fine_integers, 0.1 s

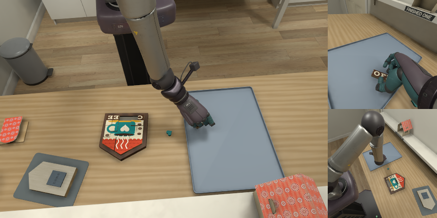R 454 211 41, -17 39 -91, 92 40 0, 20, tips 17 22 106, 17 71 108, 6 44 74, -10 40 66, -21 39 59. Base. Camera 856 9 750, -55 7 -83, 19 98 -4
45398,21055,4079,-15106,-23088,-3371,1956,1652,2246,10616,1679,7052,10768,618,4354,7396,-973,4042,6558,-2141,3925,5926,0,0,0

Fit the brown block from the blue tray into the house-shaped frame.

45394,21034,1702,-15108,-23094,-3363,1986,1665,2261,10620,1644,7075,10720,617,4357,7417,-980,4008,6533,-2068,3923,5956,-22,7,-1
